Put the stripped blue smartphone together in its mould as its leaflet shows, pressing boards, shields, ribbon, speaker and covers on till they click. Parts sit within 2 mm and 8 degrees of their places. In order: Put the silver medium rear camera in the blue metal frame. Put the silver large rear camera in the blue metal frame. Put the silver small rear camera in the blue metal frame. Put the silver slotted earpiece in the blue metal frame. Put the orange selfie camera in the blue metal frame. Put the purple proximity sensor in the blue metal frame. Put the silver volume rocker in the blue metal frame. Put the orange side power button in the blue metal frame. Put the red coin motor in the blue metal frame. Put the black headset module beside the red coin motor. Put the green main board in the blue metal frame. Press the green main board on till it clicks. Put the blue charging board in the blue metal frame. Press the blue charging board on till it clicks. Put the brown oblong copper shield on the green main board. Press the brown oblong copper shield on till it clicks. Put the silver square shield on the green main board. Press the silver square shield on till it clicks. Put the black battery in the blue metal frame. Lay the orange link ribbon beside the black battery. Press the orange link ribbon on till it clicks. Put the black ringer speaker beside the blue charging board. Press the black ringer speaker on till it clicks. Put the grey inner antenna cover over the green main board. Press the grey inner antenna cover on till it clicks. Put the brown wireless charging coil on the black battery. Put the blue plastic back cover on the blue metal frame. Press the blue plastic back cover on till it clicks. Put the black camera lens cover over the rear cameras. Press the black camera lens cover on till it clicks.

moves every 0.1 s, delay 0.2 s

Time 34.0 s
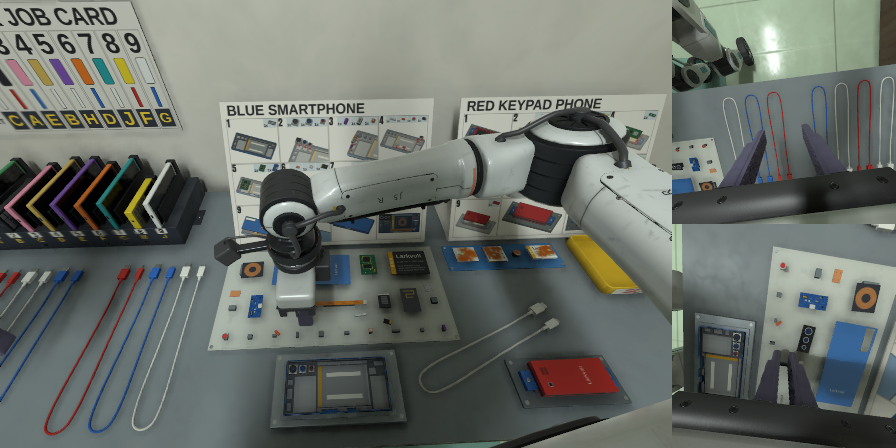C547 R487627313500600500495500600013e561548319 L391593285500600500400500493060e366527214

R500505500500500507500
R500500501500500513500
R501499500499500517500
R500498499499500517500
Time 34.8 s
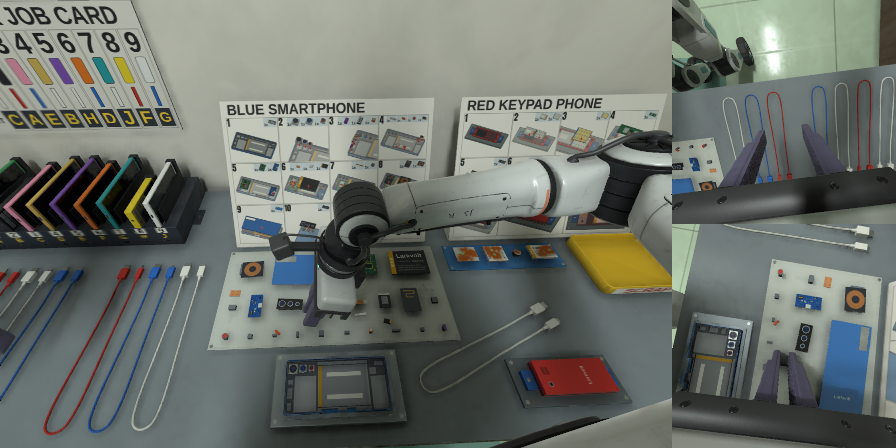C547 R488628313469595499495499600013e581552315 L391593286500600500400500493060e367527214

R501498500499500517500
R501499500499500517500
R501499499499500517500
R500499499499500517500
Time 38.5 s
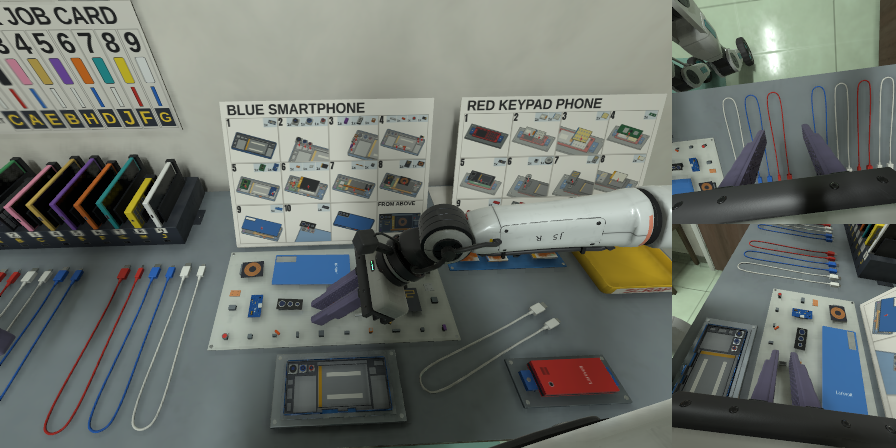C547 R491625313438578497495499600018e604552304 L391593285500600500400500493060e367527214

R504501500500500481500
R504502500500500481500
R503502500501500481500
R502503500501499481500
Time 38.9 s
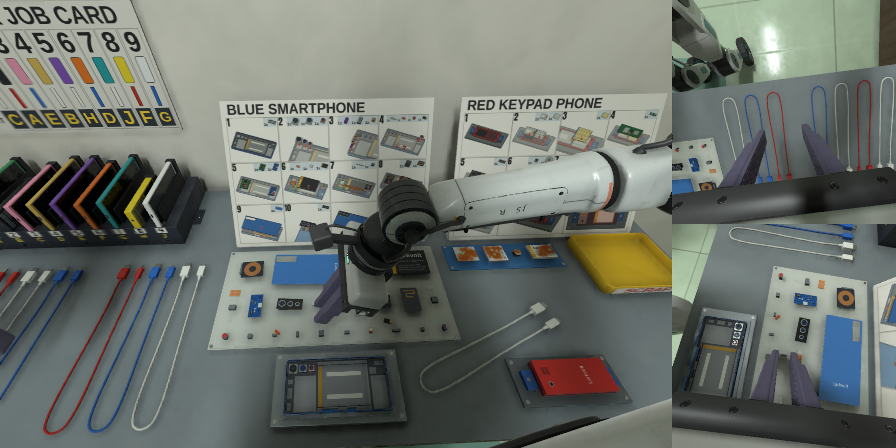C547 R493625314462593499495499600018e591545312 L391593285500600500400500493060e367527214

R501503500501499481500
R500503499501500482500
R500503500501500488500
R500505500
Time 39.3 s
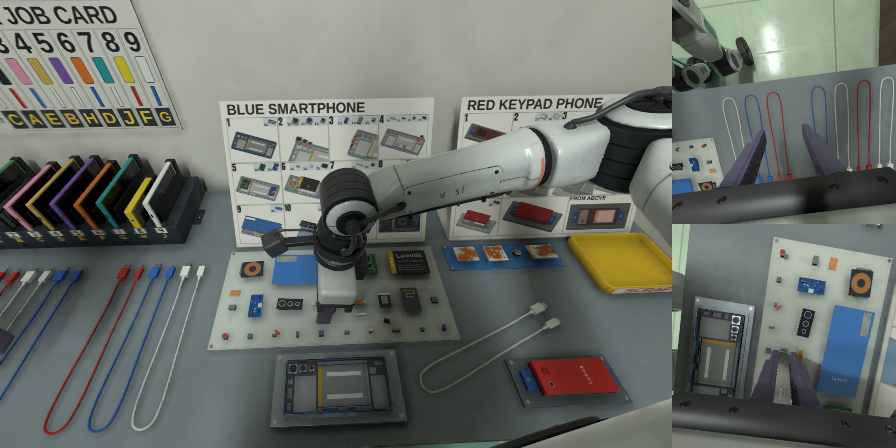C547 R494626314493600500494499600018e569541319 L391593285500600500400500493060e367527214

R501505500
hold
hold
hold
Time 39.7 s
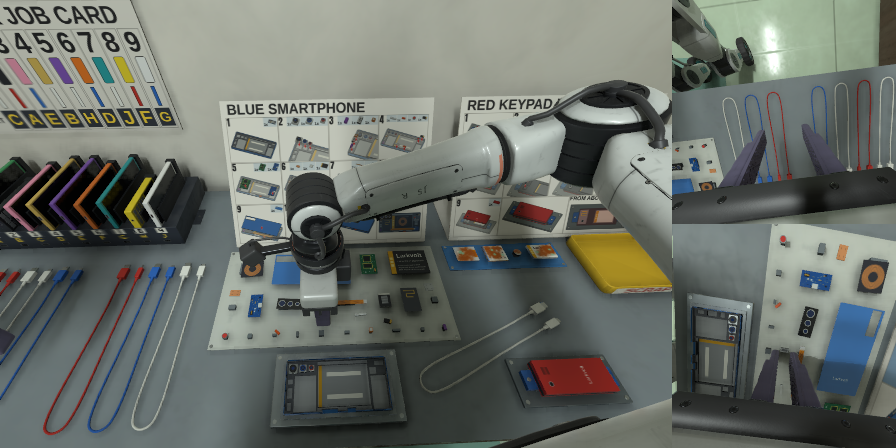C547 R494628314501600501494499600018e566541319 L391593285500600500400500493060e366527214

R499500500
R498500499
R498502499
R499504500
R500504500
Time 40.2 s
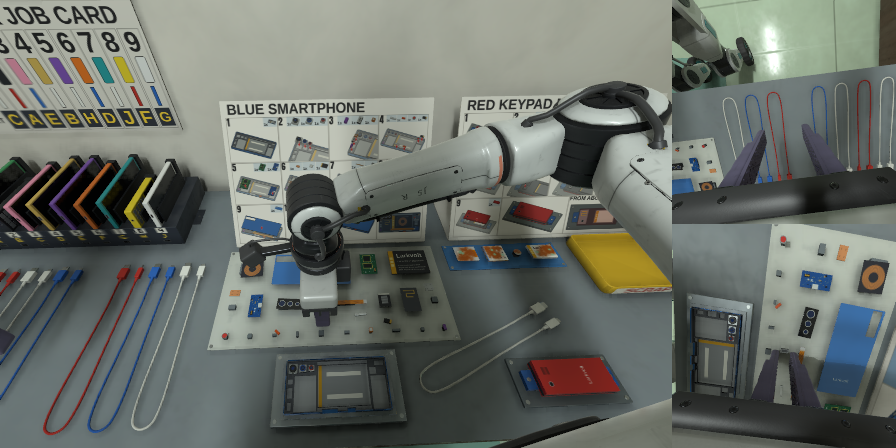C547 R493628314500600501494499600018e566541319 L391593285500600500400500493060e367527214

R500503500
R500504500
R500504500
hold
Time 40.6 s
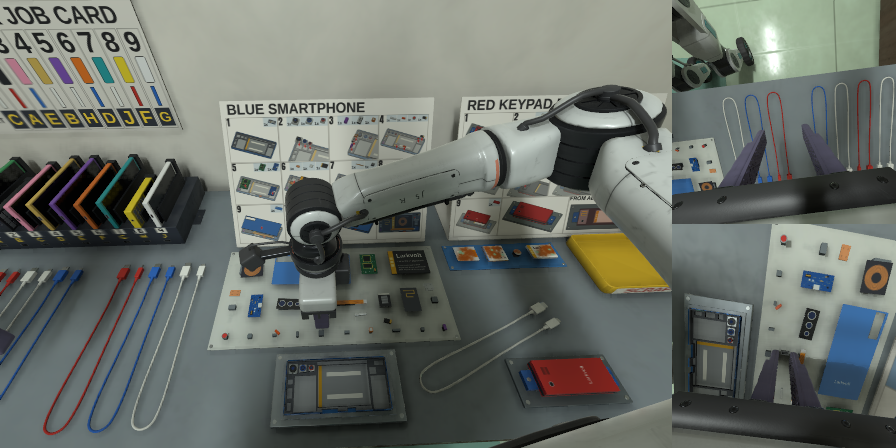C547 R493630314500600501494499600018e565542319 L391593285500600500400500493060e367527214

hold
R500500500500500500497
hold
hold
hold
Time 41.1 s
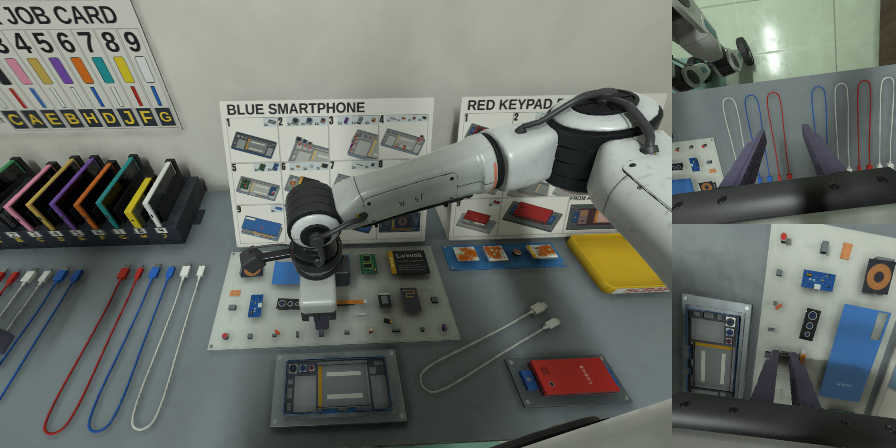C547 R493630314500600501494499600018e565543319 L391593285500600500400500493060e367527214

R500500500500500500497
hold
R500500500500500500497
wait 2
R500494500
R500488498
R497486489
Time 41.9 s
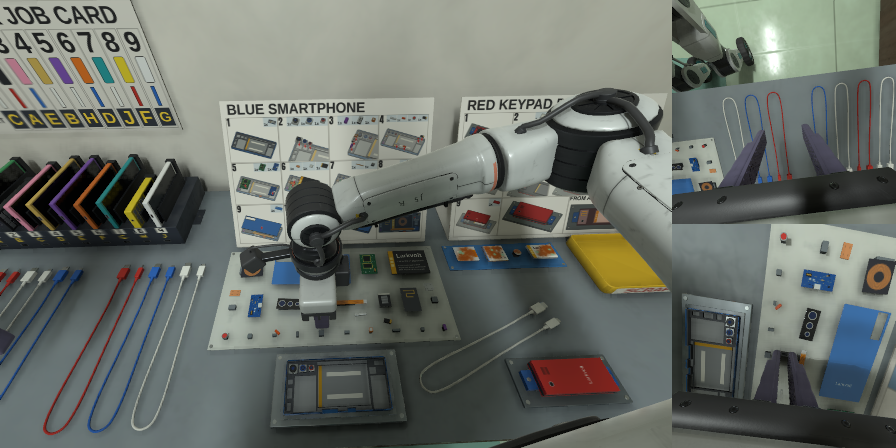C547 R493630313501600501494499600013e565542319 L391593285500600500400500493060e367527214

R493487478
R489490466
R486494457
R485499453e472499500
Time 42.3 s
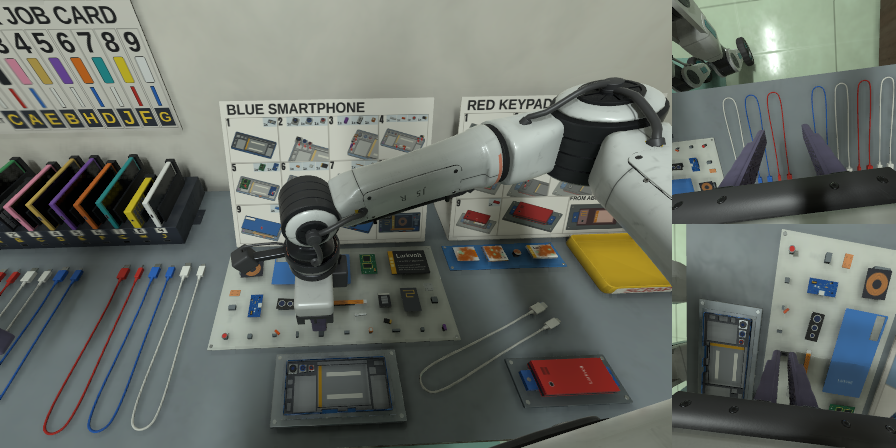C547 R491624307500600501494499600013e562540319 L391593285500600500400500493060e367527214

R486502455499501500500
R489505464
R492507475
R496508487
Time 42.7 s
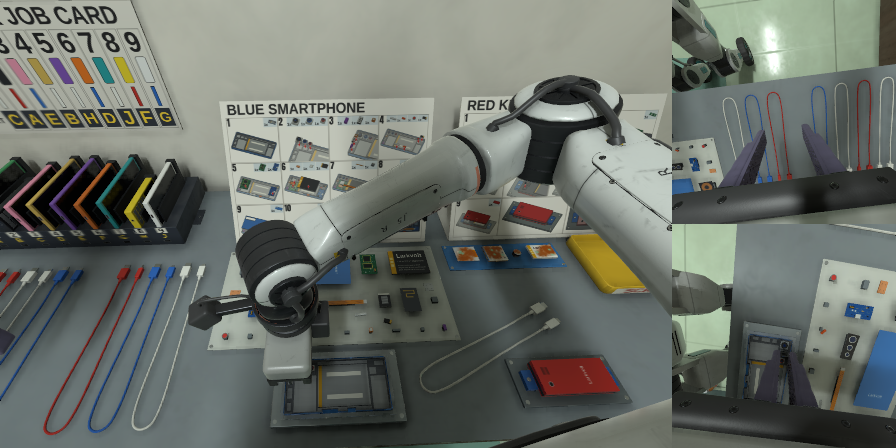C546 R486624290501600501495499600013e552540319 L391593286500600500400500493060e367527214

R499506496
hold
R500501501
hold
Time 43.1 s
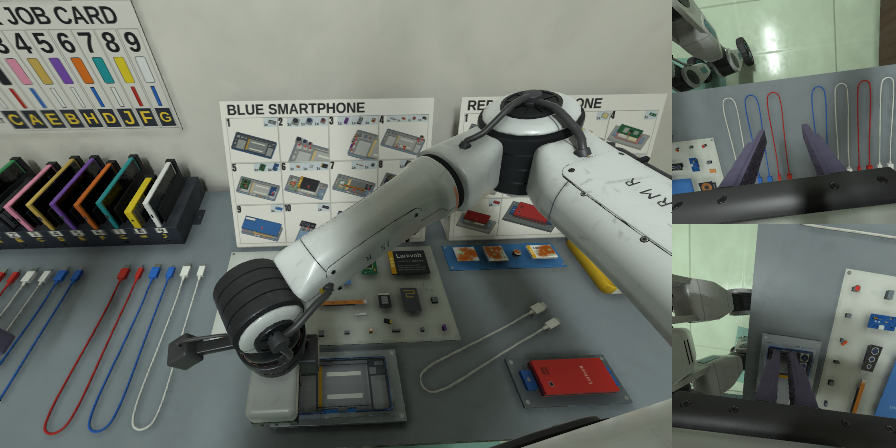C547 R484627283501600500495500600013e547543318 L391593285500600500400500493060e367527214

hold
R501501500
R500502500
hold
hold
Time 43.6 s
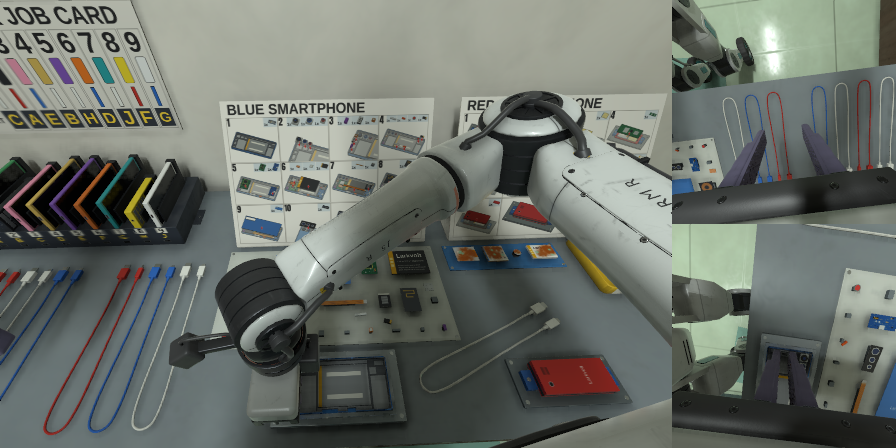C547 R484627283500600500495500600013e548543318 L391593285500600500400500493060e367527214

R500500500
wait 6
R499500500
hold
hold
hold
hold
hold
R499500500500500500504
hold
hold
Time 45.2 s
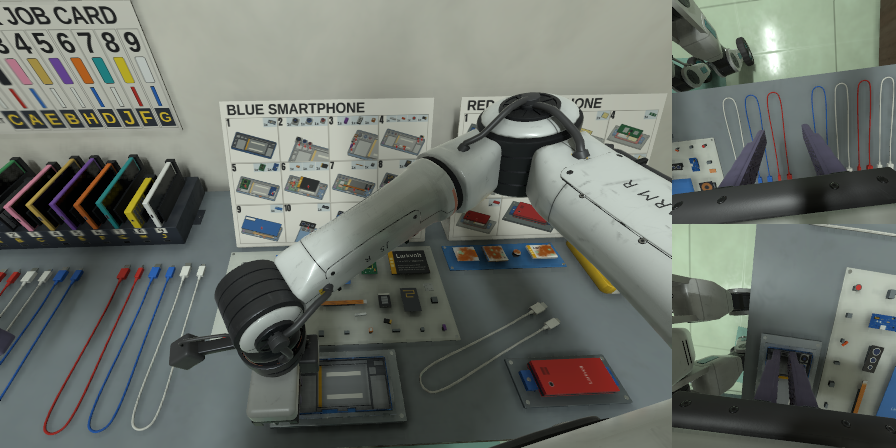C547 R484628283501600500495500600013e547543318 L391593285500600500400500493060e366527214

hold
hold
hold
hold
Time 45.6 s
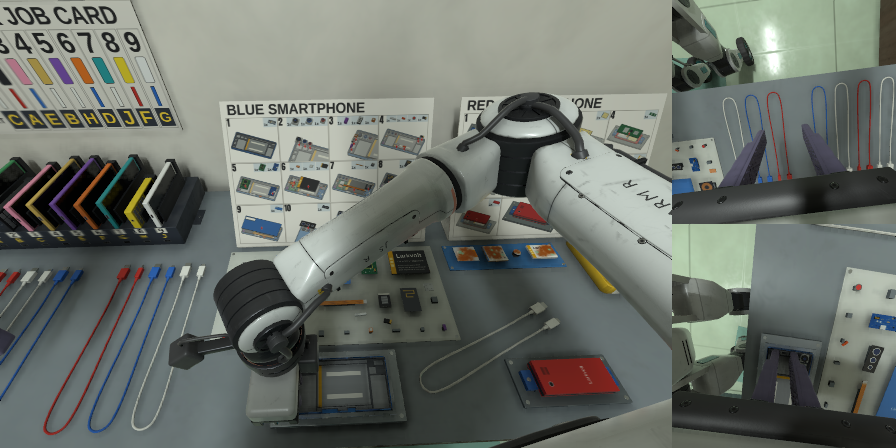C547 R484628283501600500495500600017e547543318 L391593285500600500400500493060e366527214

R499497500
R500494501
R510493508
R522493516500500500495
R532495523
R538498528
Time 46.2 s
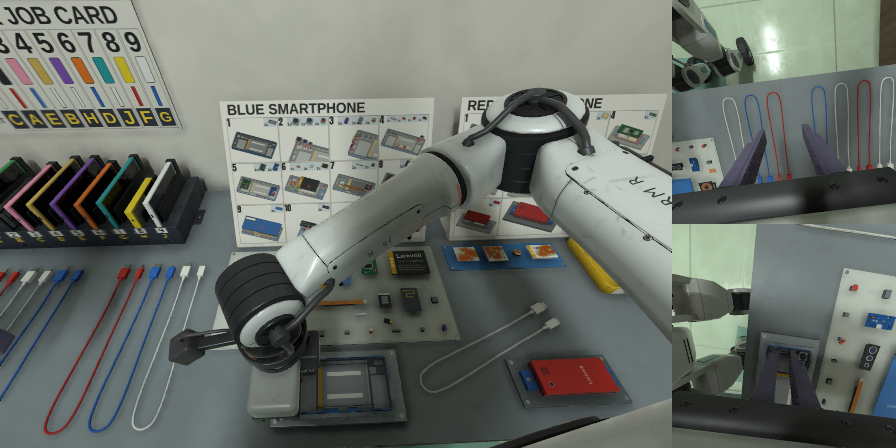C546 R485626284501600500495500600017e550542319 L391593286500600500400500493060e367527214

R541500531
R541501530
R538502528
R533504524e537496490
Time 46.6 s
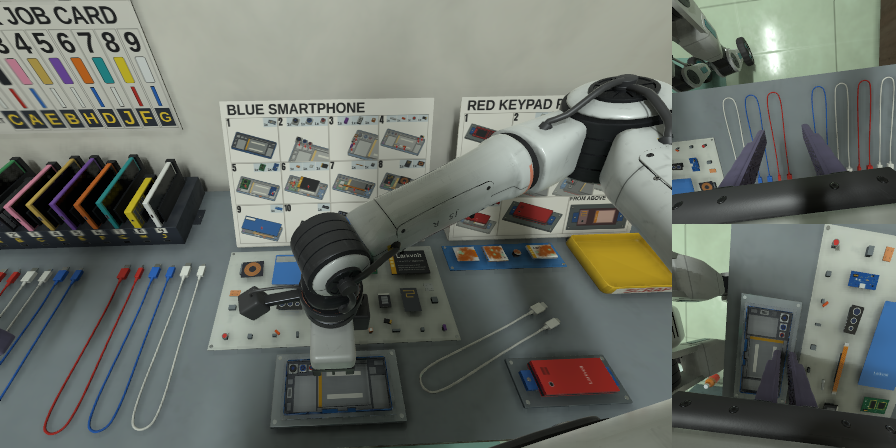C547 R503624298500600500495500600012e576539318 L391593285500600500400500493060e367527214

R524505518e526497492
R515505512e514499495
R508504506
hold
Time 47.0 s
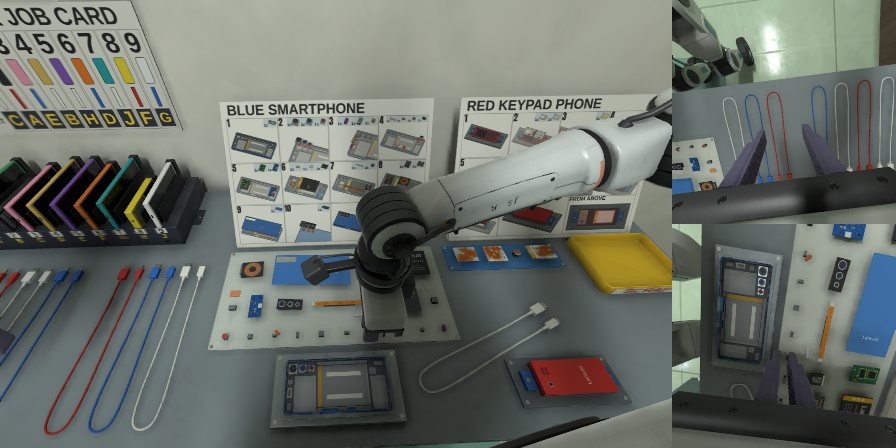C547 R514626306500600500495500600012e586538315 L391593285500600500400500493060e366527214

hold
hold
hold
R499502500
R499504500
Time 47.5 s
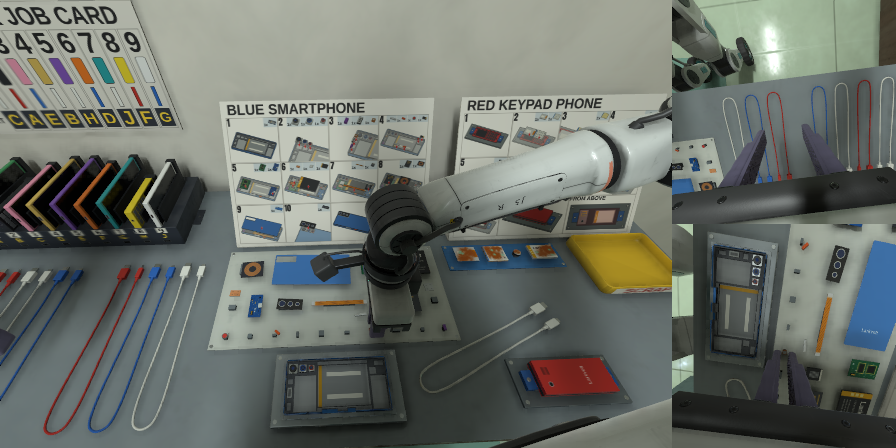C547 R517627308501600500495500600012e588538314 L391593285500600500400500493060e367527214

R499505500
R500504500
hold
R500501500
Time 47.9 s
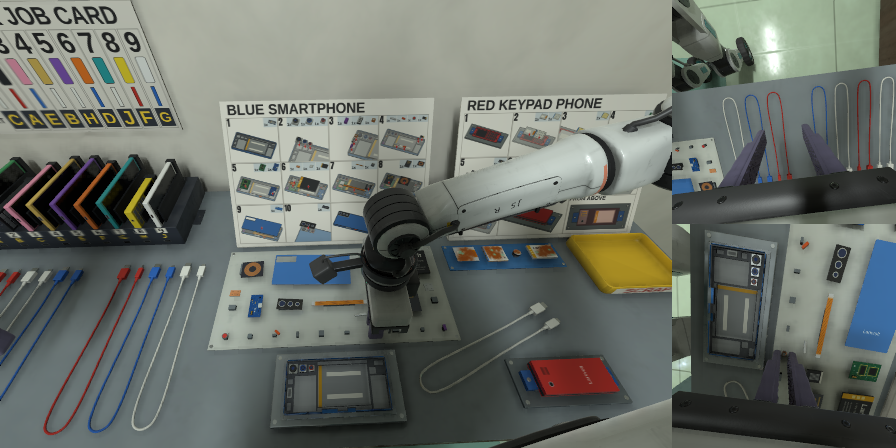C547 R516629308501600500495500600012e588539314 L391593285500600500400500493060e367527214

R500500500500500500497
R500500500
hold
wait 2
R500500500500500500497
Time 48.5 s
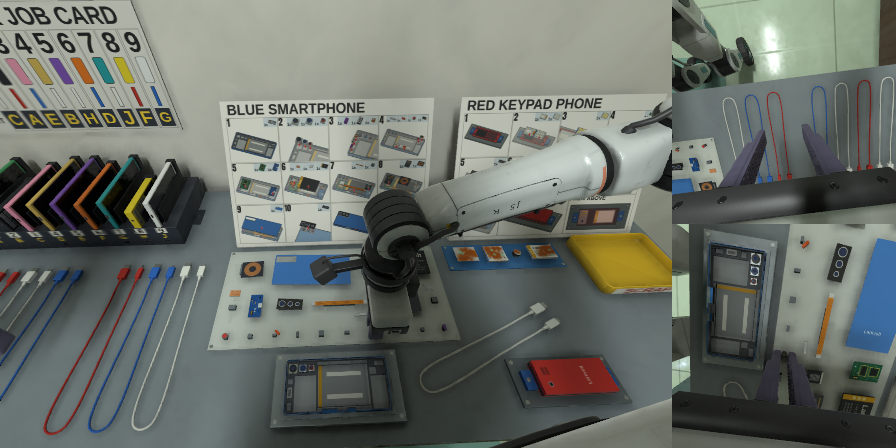C547 R516629308501600500495500600009e588539314 L391593285500600500400500493060e367527214

hold
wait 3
R500497500
R498494499
R491491494
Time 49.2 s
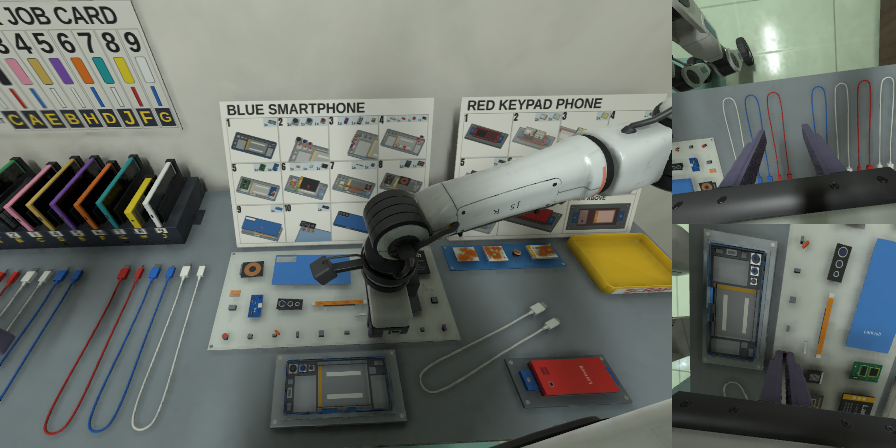C547 R516629308501600500495500600006e588539314 L391593285500600500400500493060e367527214

R482490488
R472492483
R465494479
R462497476
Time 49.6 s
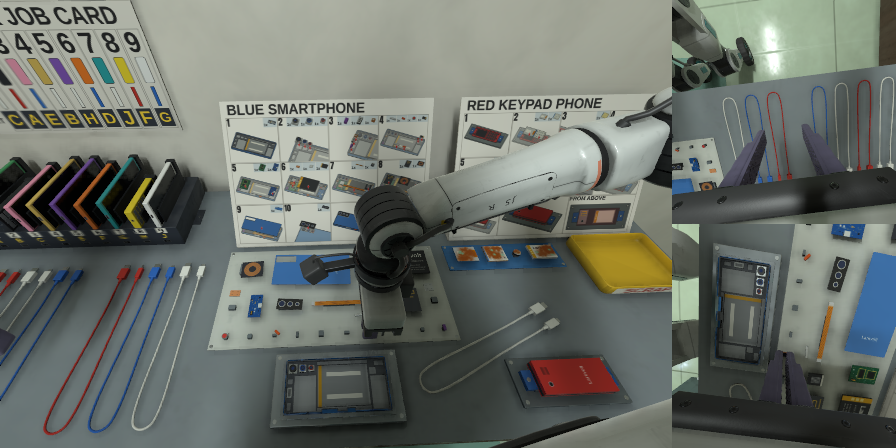C547 R511625304501600500495500600006e580538317 L391593285500600500400500493060e366527214

R462499476e454502506
R463500476e454501503
R464502477
R471504482
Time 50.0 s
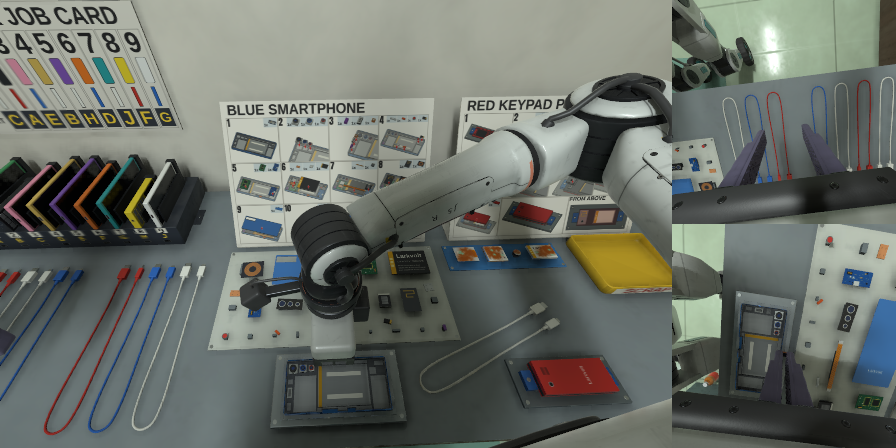C547 R497624295501600500495500600006e565540319 L391593285500600500400500493060e367527214

R480504488
R490505494
R497506498
hold
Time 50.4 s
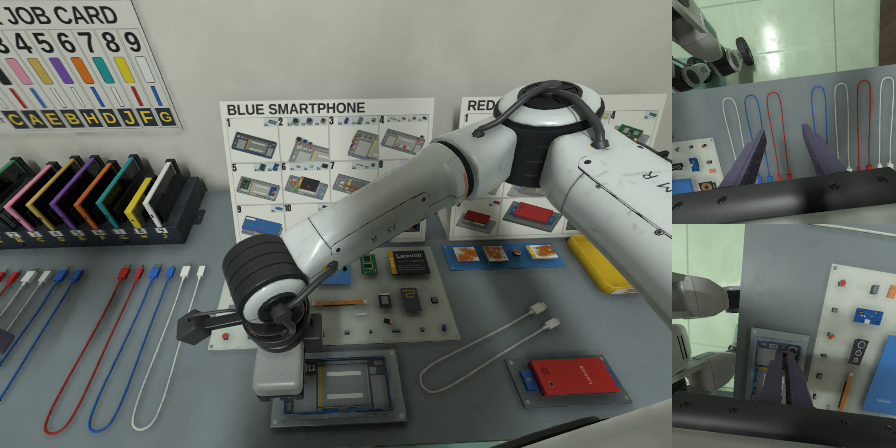C547 R484625287501600500495500600006e549541319 L391593286500600500400500493060e367527214

R500501500
hold
hold
R500502500
R500503500
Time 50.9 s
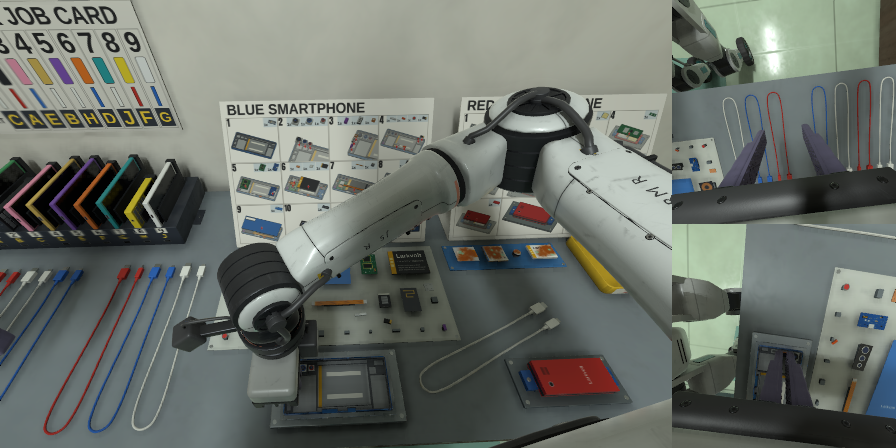C547 R483627287501600500495500600006e549542319 L391593285500600500400500493060e367527214

hold
hold
hold
hold
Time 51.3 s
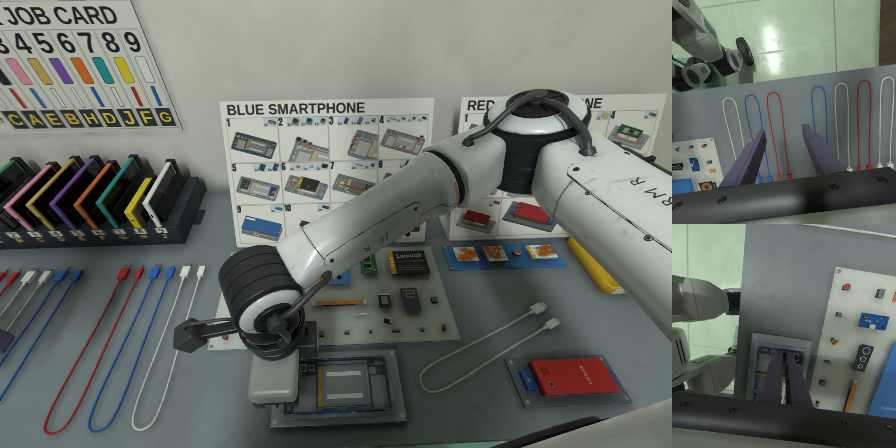C547 R483627287501600500495500600006e549543319 L391593285500600500400500493060e367527214

hold
R500500500500500500506
hold
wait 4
R500497500
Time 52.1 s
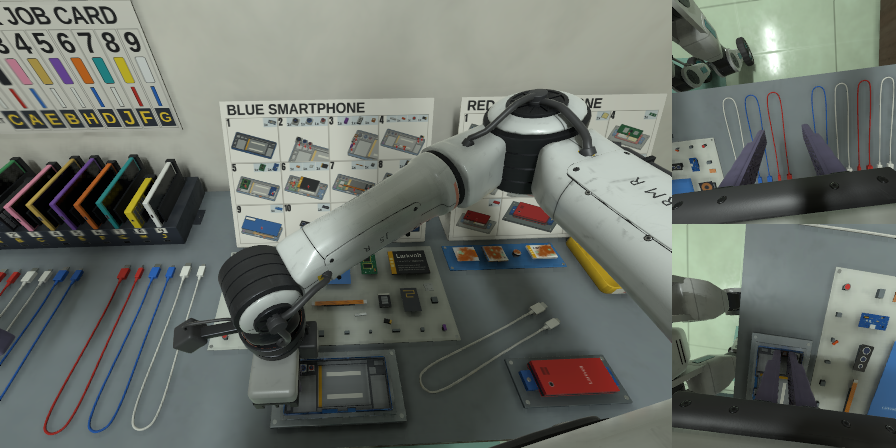C547 R483627287501600500495500600012e549543319 L391593285500600500400500493060e367527214

R502494501
R513494505
R525495509500500500503
R537497513
R545498515
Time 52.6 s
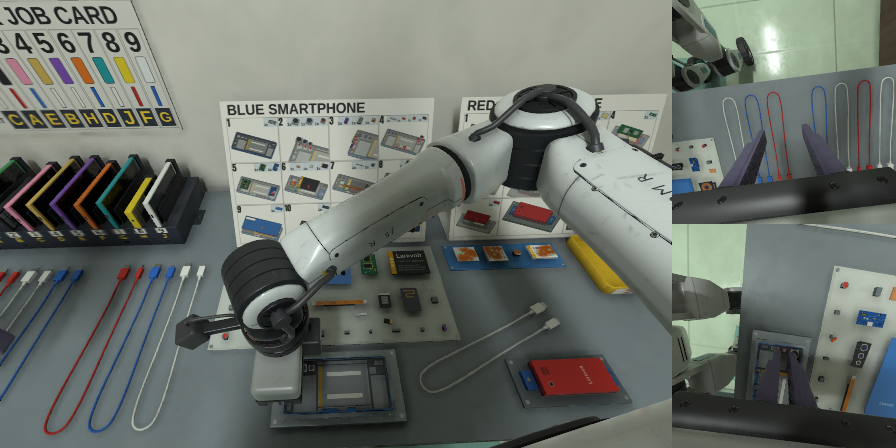C546 R486626288501600500495500600012e551541319 L391593285500600500400500493060e367527214

R549499516500500500500
R549499517e556492490
R549500517e554493486
R548500516e553495481
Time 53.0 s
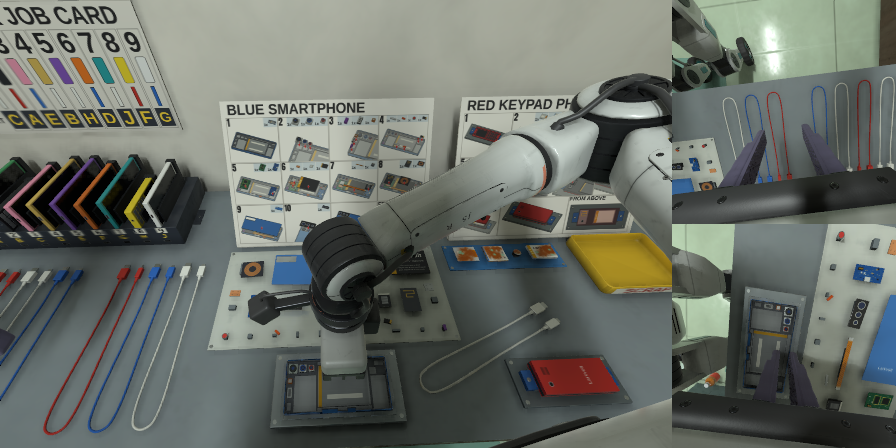C547 R507624295500600500495499600015e579538317 L391593285500600500400500493060e366527214

R549501516e553496475
R548501517e549495472
R547502516
R545502516
